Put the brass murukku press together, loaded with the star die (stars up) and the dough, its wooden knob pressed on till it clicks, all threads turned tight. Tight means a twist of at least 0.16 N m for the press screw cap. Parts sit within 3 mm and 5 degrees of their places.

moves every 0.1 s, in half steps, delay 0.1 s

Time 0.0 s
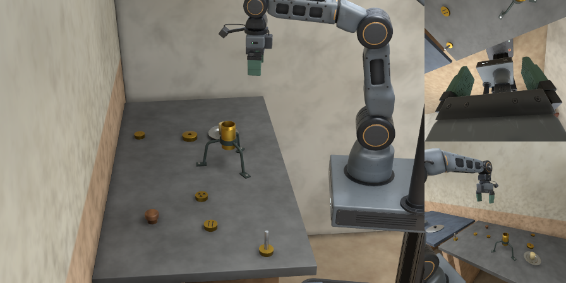C529 R530659650501600500515500599094e611625636

hold
B504500506
B513500521
B524501539
R494502497 B533502553
B536502556
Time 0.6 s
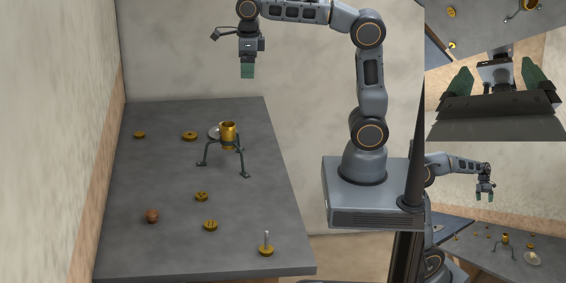C529 R519659640501600500504500600094e601625634

B532502550
B524501536
R504498501 B512500517
R503498503
hold
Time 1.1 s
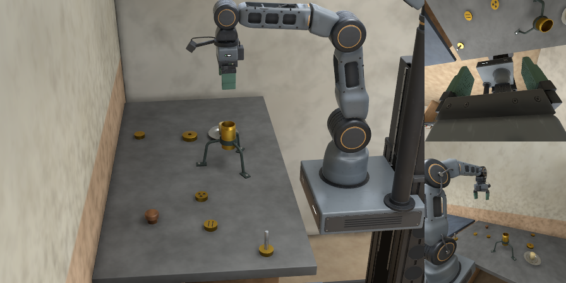C529 R508659628501600500493500600094e591625631

hold
hold
hold
hold
hold
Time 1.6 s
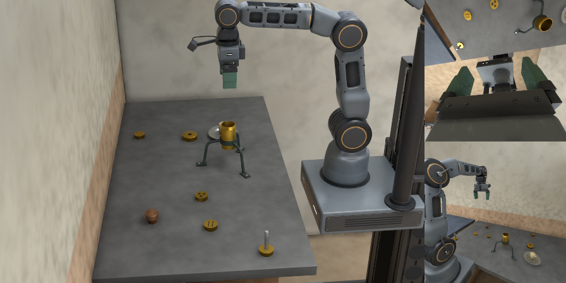C529 R508659628501600500493500600094e591625631

R494510500500500500466
R486522501
R480546501
R477568501
R477584501
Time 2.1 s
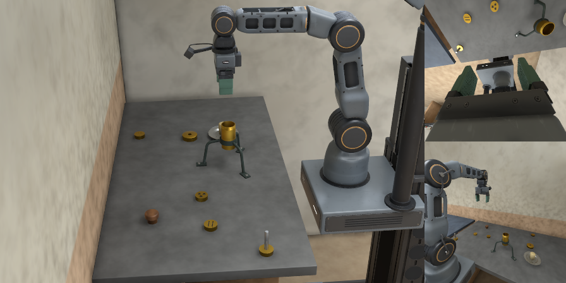C529 R505669628501600500493500600071e588625631

R476594503
R477600501
R477600501
R480598501
R480598501
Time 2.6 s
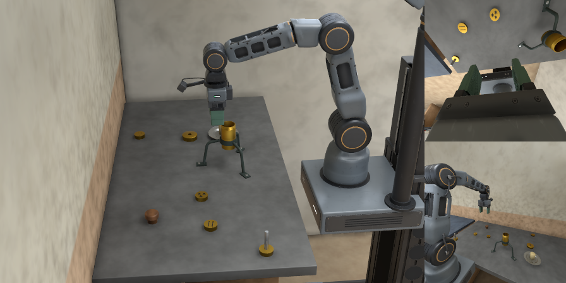C529 R498696629501600500493500600060e580627631

R480598501
R479598502
R480600501
R480600501
R480598501500500503500
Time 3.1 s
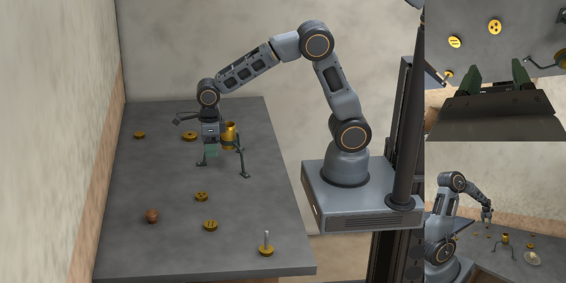C529 R493724629501600500493500600060e566632631

R479596502
R480592501
R480584501
R483568501
R486552501
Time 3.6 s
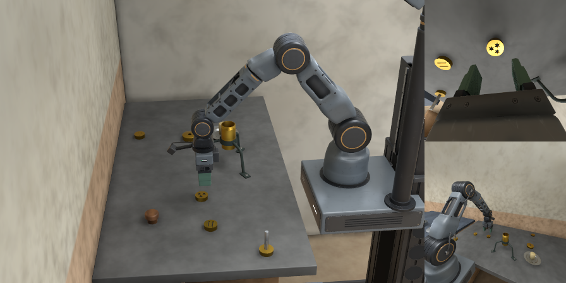C529 R487748629500600500493500600060e551642631

R492534500
R494520500
R497510500
hold
hold
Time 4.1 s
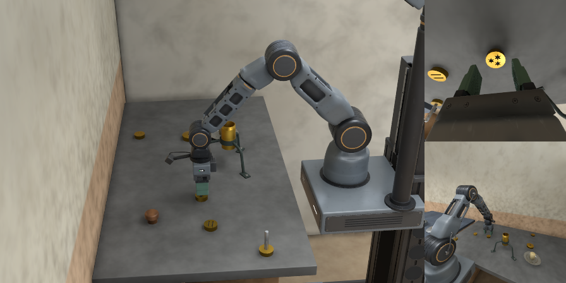C529 R486753629500600500493500600060e547645631

hold
hold
R499508501
R499516501
R499520501
R499522501
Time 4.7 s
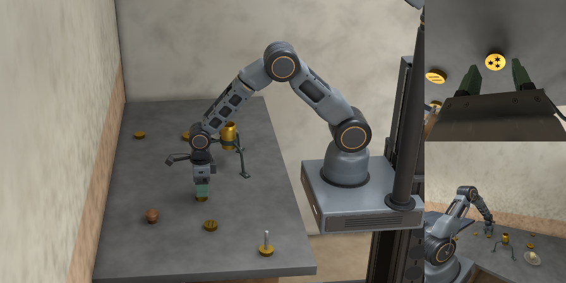C529 R486757630500600500493500600060e545646631

R499522501
R500520500
R500514500
R500510500
hold
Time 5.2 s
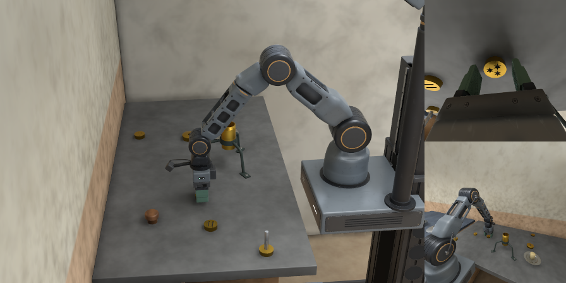C529 R485761630500600500493500600060e543649631

hold
hold
hold
hold
R500500500500500500466
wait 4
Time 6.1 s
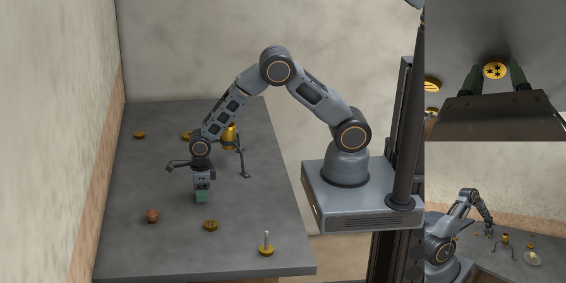C529 R486761630500600500493500600043e543649631

hold
hold
hold
R500492500
R500480500
R503456506
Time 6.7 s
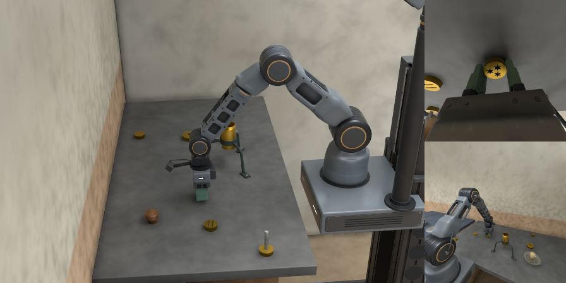C529 R486758630500600500493500600040e544648631

R506430517
R513414533
R521410549
R527414560
R530418568
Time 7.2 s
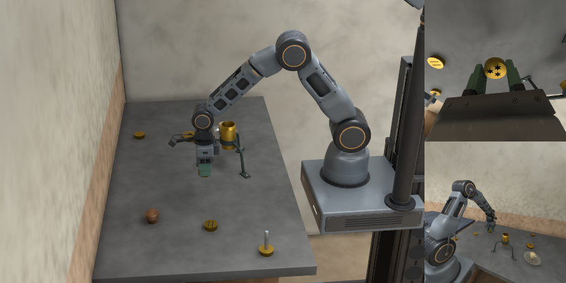C529 R491735642500600500493500600040e558636635

R533424574
R533428579
R535434583501500499500
R536440585
R537448588
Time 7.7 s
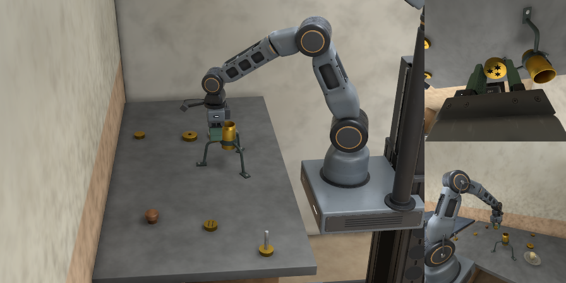C529 R500718661500600500493500600040e572630640

R537456588
R533468579
R529482567
R521492551
R513498533
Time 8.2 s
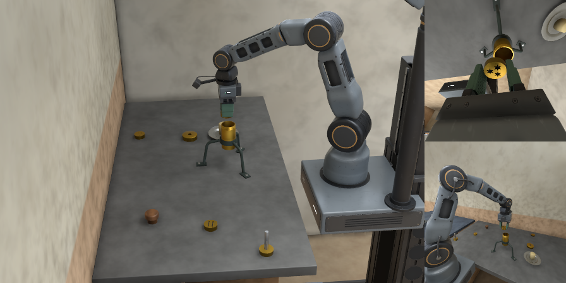C529 R509710681500600499493501600040e577628644

R506500517
hold
hold
R500500500
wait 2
R499510501
R499522501
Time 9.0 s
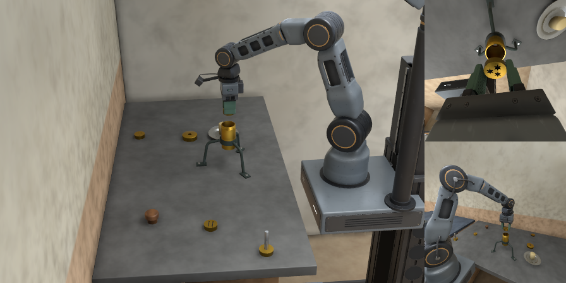C529 R510710683500600500493500600040e577629645

R499528501
R499528501
R500530500
R500530500
R500526500
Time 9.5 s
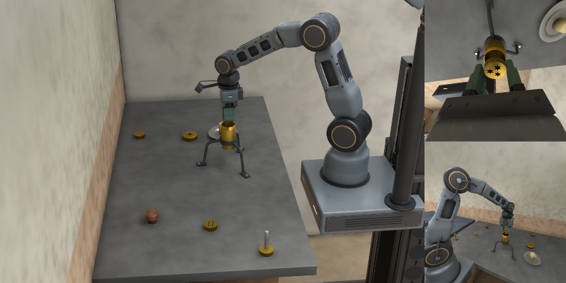C529 R509718683500600500493500600040e574630646

R500522500
R500516500
R500512500
hold
hold
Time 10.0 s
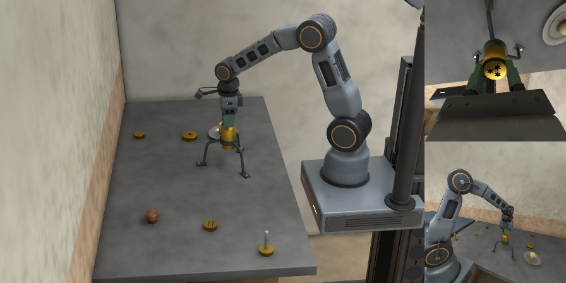C529 R509723683500600500493500600040e573631647

hold
R501500501500500500514
hold
hold
hold
hold
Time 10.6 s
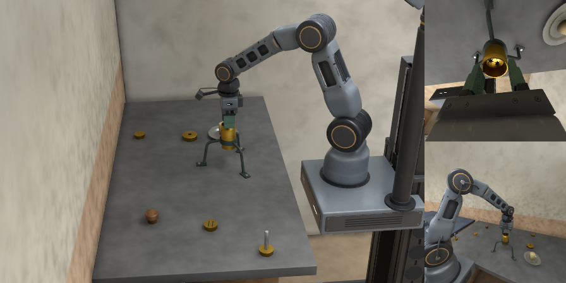C529 R509723683500600500493500600054e573631647

hold
R500492500
R500480500
R499472518
R497470548500502500500
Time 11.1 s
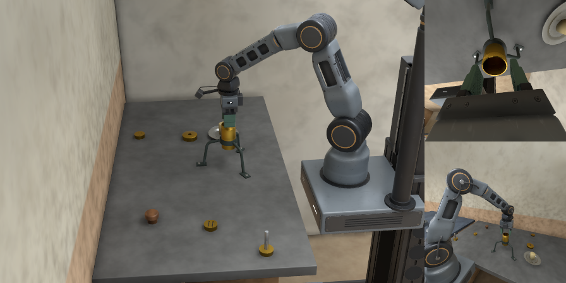C529 R509720684500600500493500600054e574630647

R494478575
R492492595501504499500
R492510604501506499500
R492526604500508500500
R492540598500508500500
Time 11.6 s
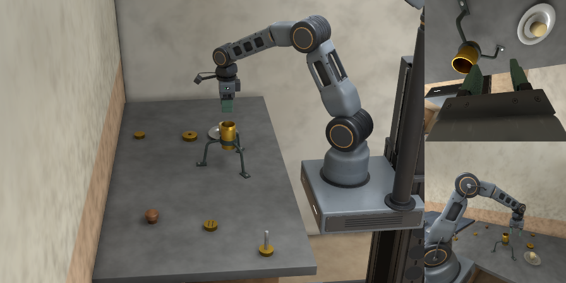C529 R507718707500600500497500600054e567637660

R491552592501508501500
R494562584501506501500
R495568571501506501500
R495568555
R496560540501504499500
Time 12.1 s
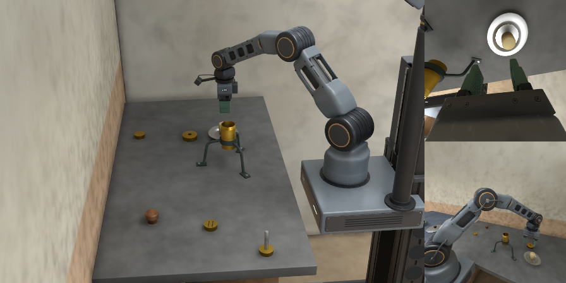C529 R506734730500600499503501600054e559652675

R497544527
R498528517
R500516508
hold
hold
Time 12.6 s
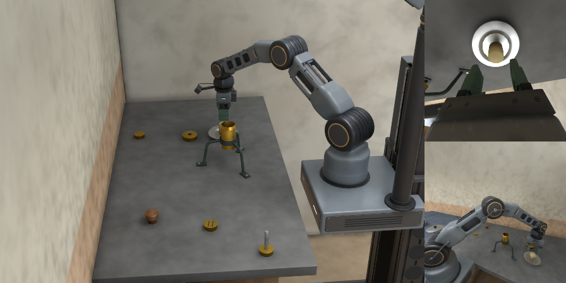C529 R506743736501600500505500600054e557657679

hold
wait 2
R494506500
R492512503
R492514503
R496514502
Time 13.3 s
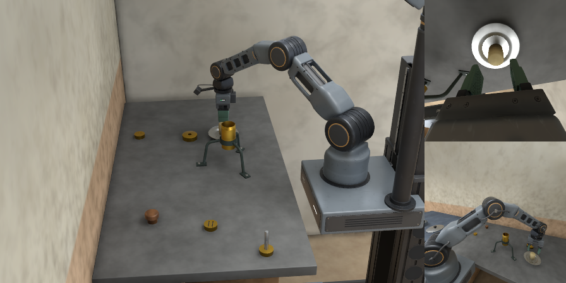C529 R504745736501600500505500600054e556659680

R497522500
R500530500
R500532500
R500530500
R500522500
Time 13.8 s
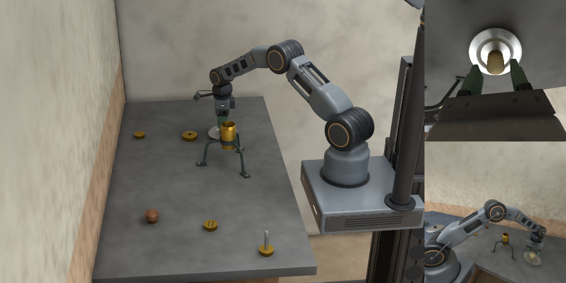C529 R504752736501600500505500600054e554663681

R500514500
hold
R500502500
hold
hold
hold
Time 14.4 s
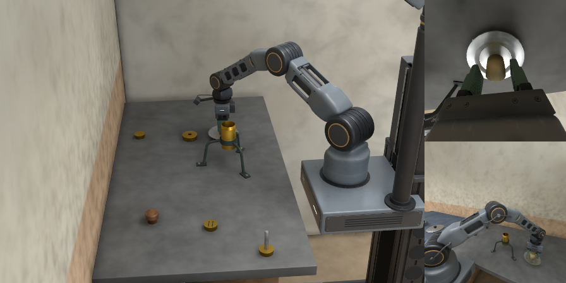C529 R504754736501600500505500600054e554664682

R500500500500500500475
hold
hold
hold
hold
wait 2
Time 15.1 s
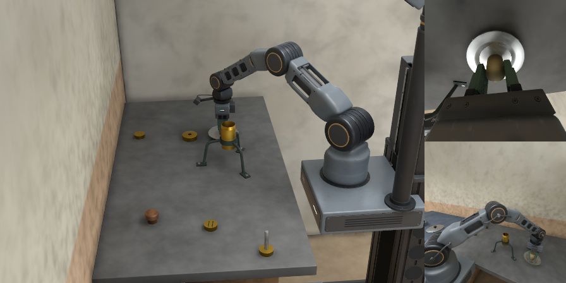C529 R504754736501600500505500600032e554664682

hold
R500492500
R500482500
R500462494
R502438486500498500500
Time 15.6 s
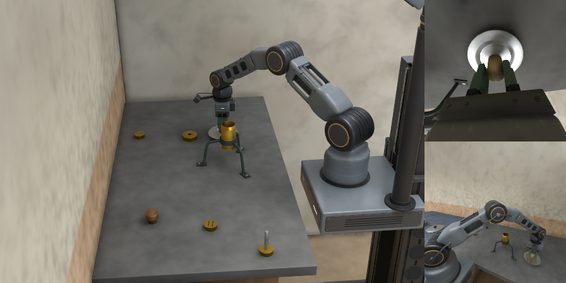C529 R504748735501600500505500600030e555661681

R503420470
R505414453500496500500
R506416440500494500500
R507420433500494500500
R508426426500494500500
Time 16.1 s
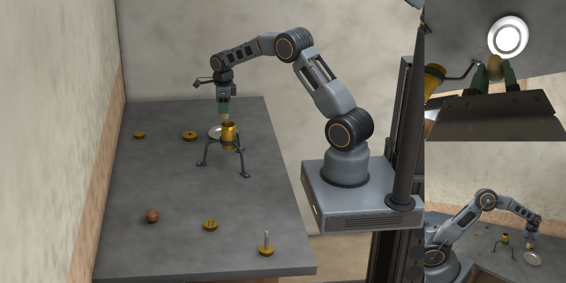C529 R506726721500600501500499600030e562645668

R508432420499494499500
R506436416499494499500
R506442413497494500500
R510450412497494500500
R509460413500496500500
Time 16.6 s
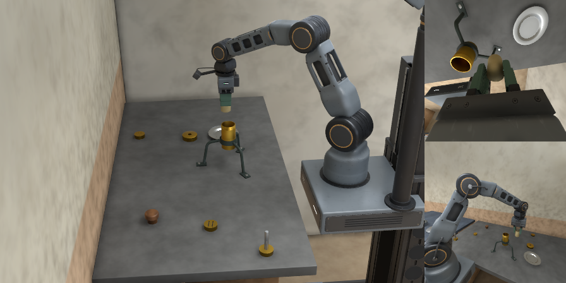C529 R507711700500600500495500600030e572633653

R506470422500496500500
R506482435
R505494453
R503500470
R499500483
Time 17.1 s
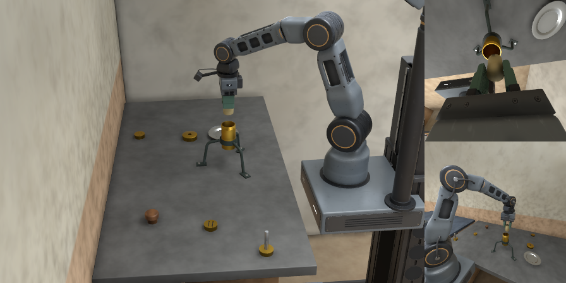C529 R509707683500600500493500600030e578628644

hold
hold
hold
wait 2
R500510500
R500522500
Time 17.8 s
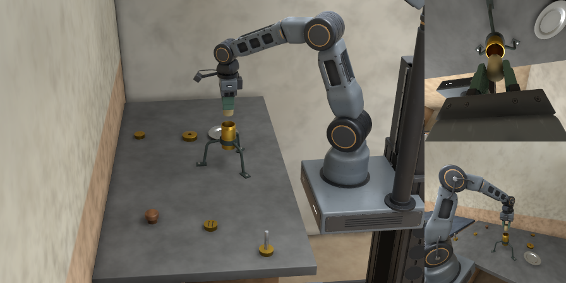C529 R509707683500600500493500600030e578628644

R500528500
R500530500
R500530500
R500530500
R500530500
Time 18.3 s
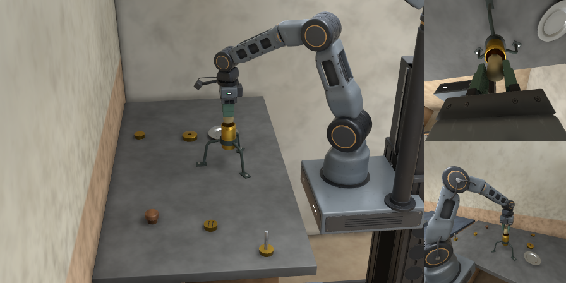C529 R509716683500600500493500600030e575630646

R500530500
R500526500
R500520500
R500514500
R500510500
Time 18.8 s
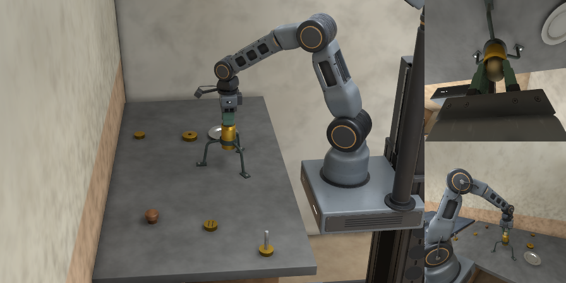C529 R509722683500600500493500600030e573631647

hold
hold
hold
R500500500500500500512
hold
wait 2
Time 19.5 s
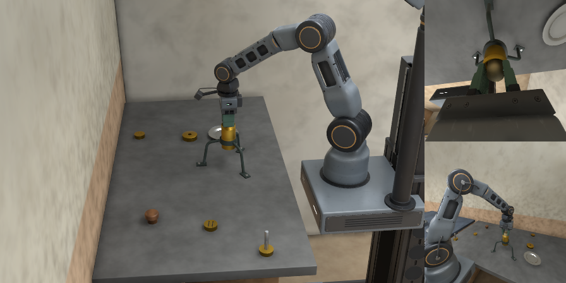C529 R509723683500600500493500600040e572631647

hold
hold
R500492497
R500480497
R505474480
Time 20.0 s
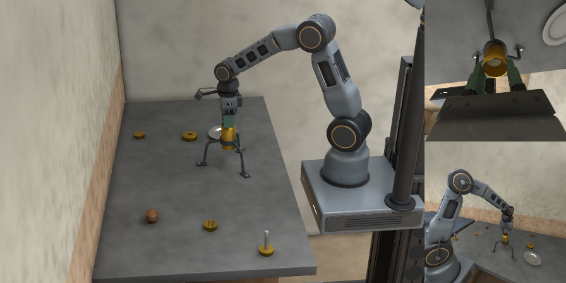C529 R509722683500600500493500600042e573630647

R510476450
R516484420
R520498404
R522508396
R522512393
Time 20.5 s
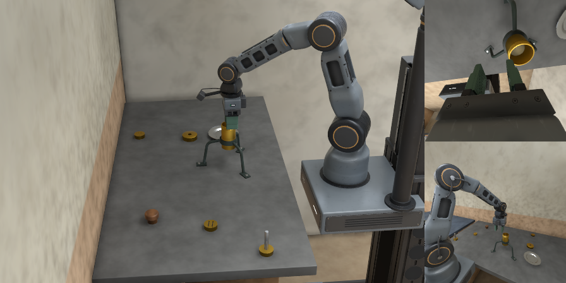C529 R513718661500600501493499600042e582626638

R523516391
R522520393
R522520393
R522522393
R522524393497500500500
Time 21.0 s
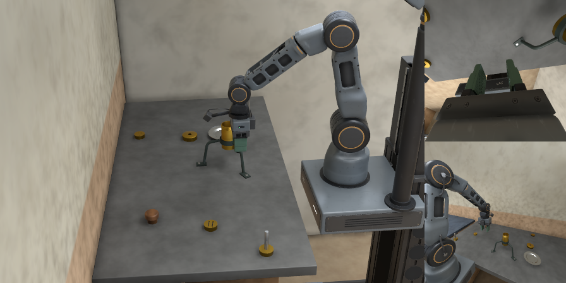C529 R518723635500600501493499600042e588625631

R522524393
R522524393
R522524393
R522524393
R522524393
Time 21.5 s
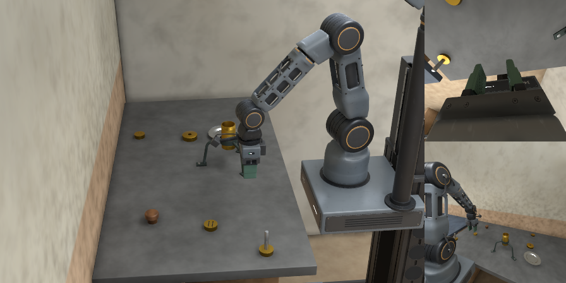C529 R525730603500600501493499600042e585626626

R522526393
R522526393
R521526394
R521524400
R519520411
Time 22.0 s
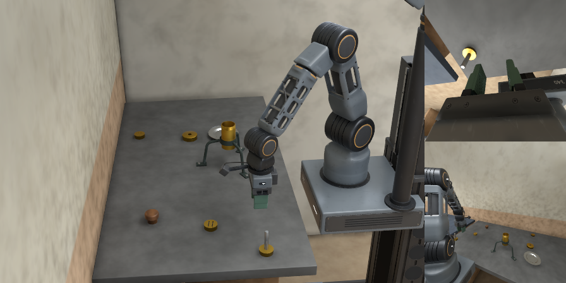C529 R530736577500600501493499600042e578629614

R515516427
R510512447
R507508466
R503504481
hold
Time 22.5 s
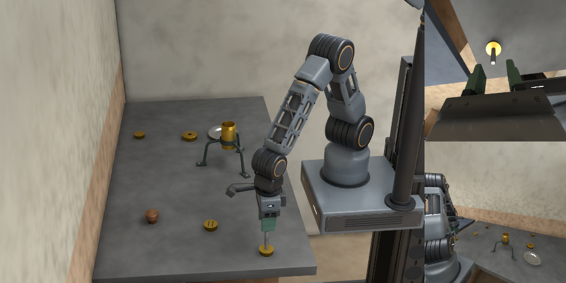C529 R533740562500600501493499600042e576632606

hold
R500500500
hold
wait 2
R497510503
R496522504
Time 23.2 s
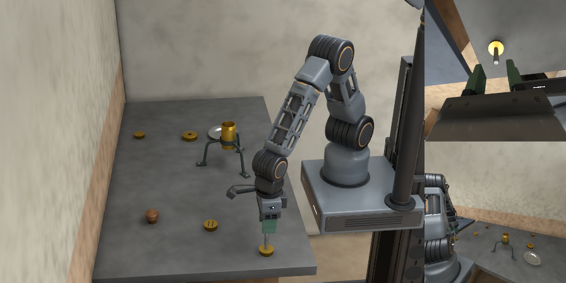C529 R533740562500600500493500600042e575633606

R497528503
R501530501
R501528501
R500526500
R499518499
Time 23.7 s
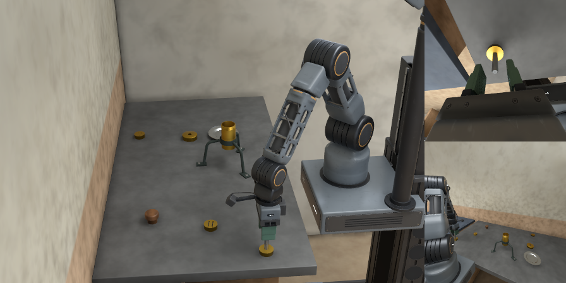C529 R533747562500600501493499600042e572635602

R500512500
hold
hold
hold
hold
hold
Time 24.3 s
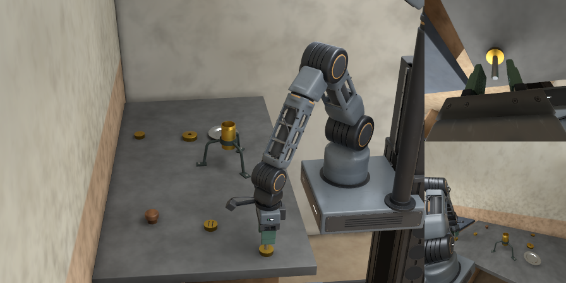C529 R533750562500600501493499600042e571636602

R500500500499500499460
R500500500499500499460
R500500500500500500460
R500500500500500500461
hold
hold
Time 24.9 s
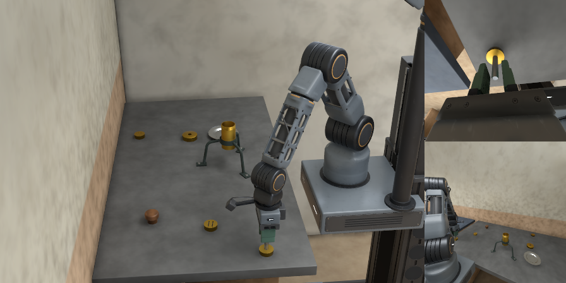C529 R533750562500600500493500600012e571636602

hold
hold
R500494500
R500480500
R498460511
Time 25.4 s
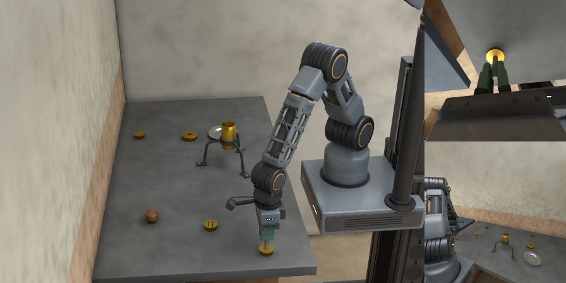C529 R533747562500600500493500600011e572635603

R493442531
R487432553
R485434573
R483438584501500501500
R480444590
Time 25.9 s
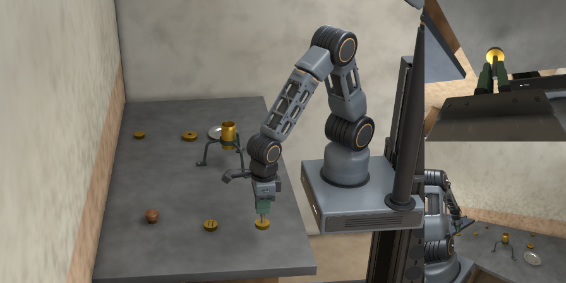C529 R530731578500600499493501600011e581628617

R479450594
R479454597
R480458599
R479460597
R478462599
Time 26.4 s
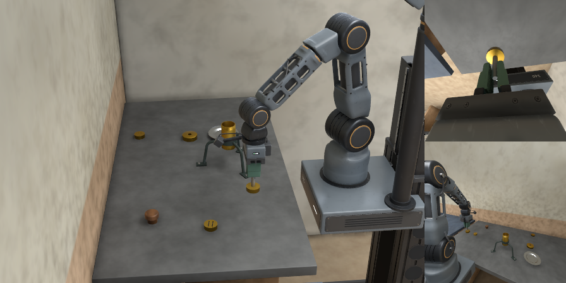C529 R524718606500600499493501600011e592624629

R478464602
R479468603
R476470603
R476474603503500500500
R477478606
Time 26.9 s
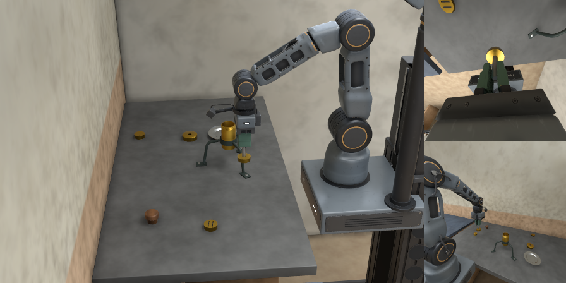C529 R518709634500600499493501600011e595624631

R477480606
R477484606
R477488606
R478492607
R478498604
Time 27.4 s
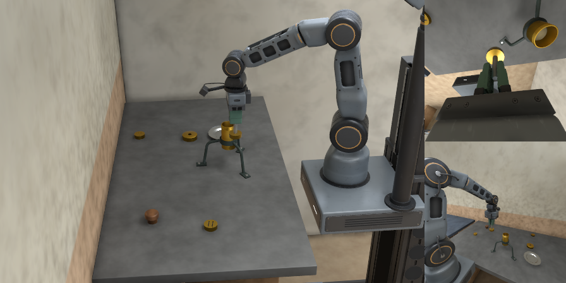C529 R513706660500600499493501600011e588625636

R478504599
R481510586
R485512570
R490510550
R493508531
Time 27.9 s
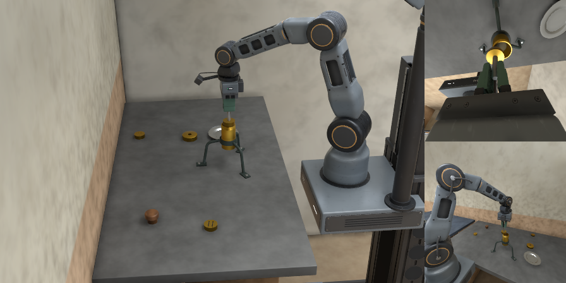C529 R509708682500600499493500600011e578628643

R496506516
R497502506
hold
hold
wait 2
R503502500
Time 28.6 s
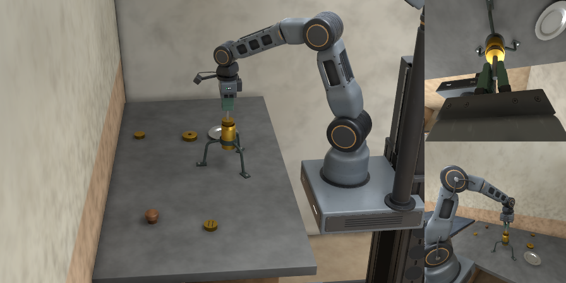C529 R508709683500600500493500600011e577629645

R503506500
R503508500
R501510499
R500510500
R500510500
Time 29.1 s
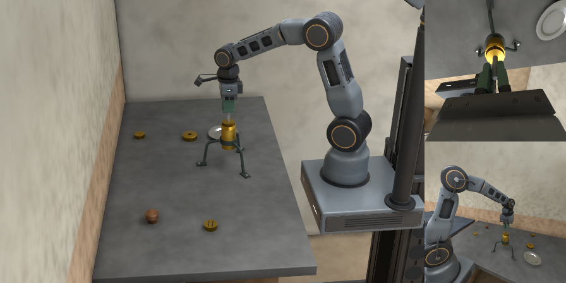C529 R509711683500600500493500600011e577629645

R500510500
R500510500
R500508500
R500508500
R500510500
